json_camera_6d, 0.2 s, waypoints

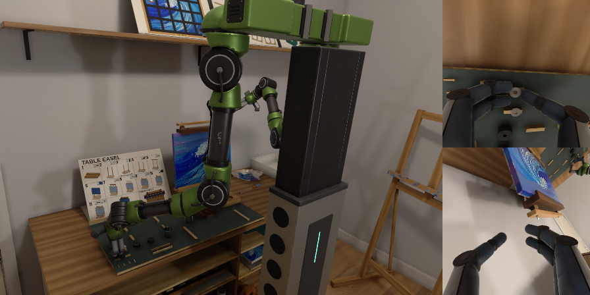R 67 -210 1676, -84 54 7, -10 -2 -99, 30, tips 0 -25 146, 12 23 146, -12 23 146. L -420 405 1168, -14 91 39, -60 -39 70, 12, tips 0 15 130, 12 -14 130, -12 -14 130. Base. Camera 773, 6 -95 -29
{"right": {"position": [0.067, -0.210, 1.676], "rotation": [0.531, 0.844, -0.074, -0.102, -0.023, -0.994], "gripper": 0.030, "thumb": [0.000, -0.025, 0.146], "index": [0.012, 0.023, 0.146], "middle": [-0.012, 0.023, 0.146]}, "left": {"position": [-0.420, 0.405, 1.168], "rotation": [-0.791, 0.137, -0.597, -0.596, -0.394, 0.699], "gripper": 0.012, "thumb": [0.000, 0.015, 0.130], "index": [0.012, -0.014, 0.130], "middle": [-0.012, -0.014, 0.130]}, "base": [0.000, 0.000, 0.000]}

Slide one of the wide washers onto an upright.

{"right": {"position": [0.067, -0.210, 1.676], "rotation": [0.533, 0.843, -0.073, -0.103, -0.021, -0.994], "gripper": 0.030, "thumb": [0.000, -0.024, 0.146], "index": [0.012, 0.023, 0.146], "middle": [-0.012, 0.023, 0.146]}, "left": {"position": [-0.420, 0.406, 1.168], "rotation": [-0.792, 0.135, -0.595, -0.593, -0.399, 0.699], "gripper": 0.012, "thumb": [0.000, 0.013, 0.130], "index": [0.012, -0.012, 0.131], "middle": [-0.012, -0.012, 0.130]}, "base": [0.000, 0.000, 0.001]}
